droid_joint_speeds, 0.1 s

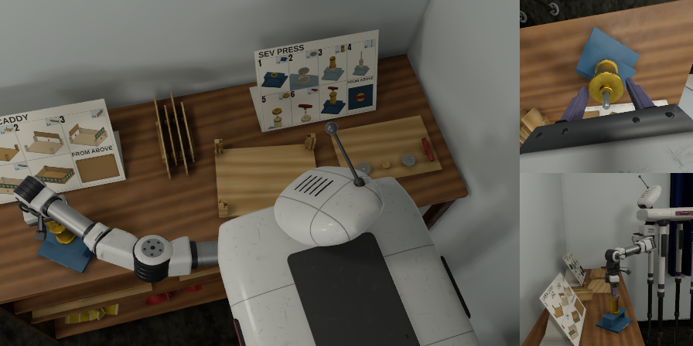R joints -90 101 104 53 72 86 -144, 536 605 176, 0 -1 -100, -4 100 -1, 67. Torso joints 670. Base. Camera -166 280 1714, 40 -16 -90, -30 -95 4

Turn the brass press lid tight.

[0.03, -0.02, 0.00, -0.09, -0.06, 0.04, -0.23, 0.39, 0.000, 0.000, 0.000, 0.00]
